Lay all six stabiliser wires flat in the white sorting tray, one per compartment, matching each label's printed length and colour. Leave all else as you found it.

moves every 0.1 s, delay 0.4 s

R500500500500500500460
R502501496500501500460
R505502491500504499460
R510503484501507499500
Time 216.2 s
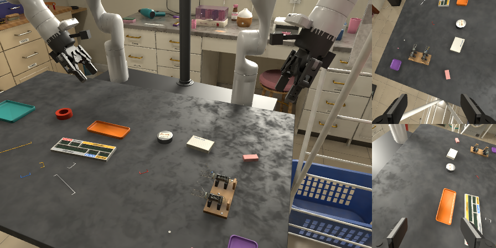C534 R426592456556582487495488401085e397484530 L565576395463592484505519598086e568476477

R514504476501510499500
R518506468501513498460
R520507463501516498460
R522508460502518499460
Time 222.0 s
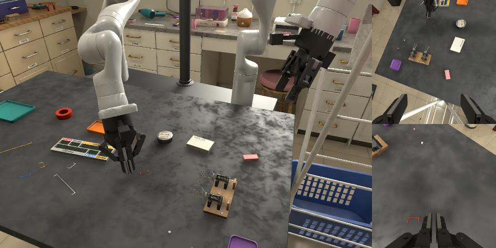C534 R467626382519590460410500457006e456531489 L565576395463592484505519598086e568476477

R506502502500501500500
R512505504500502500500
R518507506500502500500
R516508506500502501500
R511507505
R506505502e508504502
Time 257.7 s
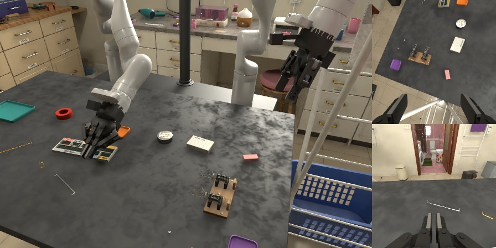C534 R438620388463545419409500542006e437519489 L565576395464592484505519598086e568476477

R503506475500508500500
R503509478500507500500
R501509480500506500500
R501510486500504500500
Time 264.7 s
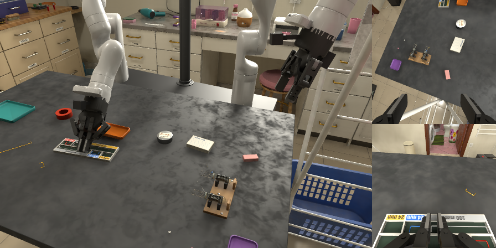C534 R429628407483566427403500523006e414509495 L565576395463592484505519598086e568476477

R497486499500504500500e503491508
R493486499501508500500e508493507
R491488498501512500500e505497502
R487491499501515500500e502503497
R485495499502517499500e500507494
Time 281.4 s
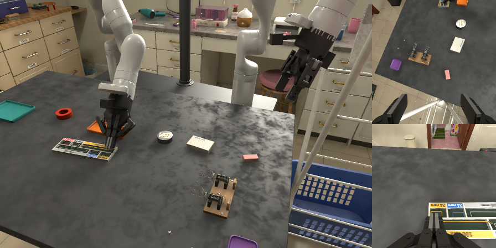C534 R449627408483571431403500524000e427508496 L565576395463592484505519598086e568476477

hold
R499500500500500500505
R500500500500500500495
hold
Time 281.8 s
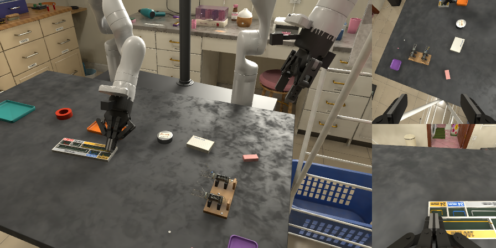C534 R449628408483571431403500524000e427509495 L565576395463592484505519598086e568476477

hold
hold
hold
hold
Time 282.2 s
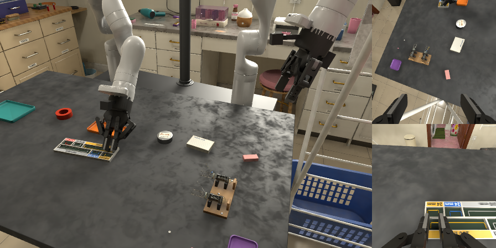C534 R448628408483571431403500524016e427509495 L565576395463592484505519598086e568476477

R500495500
R500490501500500500540
R501483504500500500540e496490509
R502480509500500500540e496486512
R504474517500500500540e498480519
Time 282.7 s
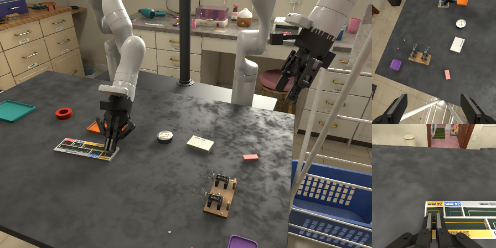C534 R448628408483571431403500524006e427509495 L565576395463592484505519598086e568476477

R507472527500500500540e500476525
R510472532500500500540
R509475532501501500540
R506480529501501500540
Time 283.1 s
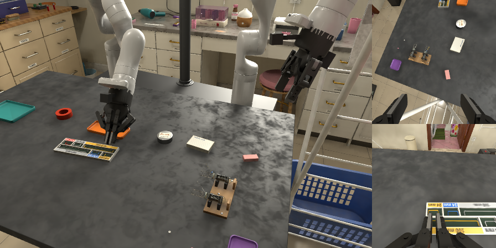C534 R449622410483570431403500524006e426505499 L565576395463592484505519598086e568476477

R506485524500500500540
R504491516500500501500
R503494509
R502498505
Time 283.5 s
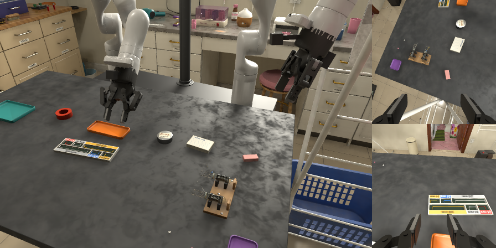C534 R452610423483571431403500525046e426494511 L565576395463592484505519598086e568476477

hold
hold
hold
hold
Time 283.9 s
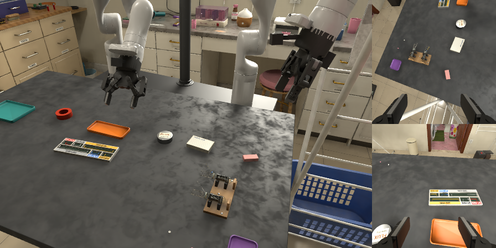C534 R454605431482570431403500525085e426490518 L565576395463592484505519598086e568476477

hold
hold
hold
hold
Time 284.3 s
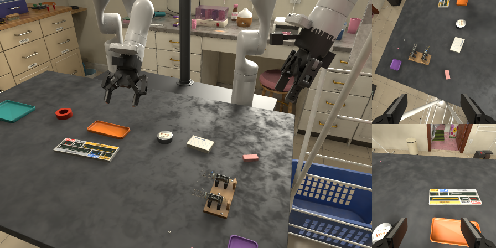C534 R454605431482570431403500525085e426490518 L565576395463592484505519598086e568476477

hold
hold
hold
hold
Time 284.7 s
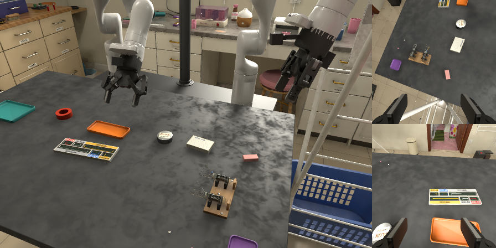C534 R454605431482571431403500525085e426490518 L565576395463592484505519598086e568476477

done
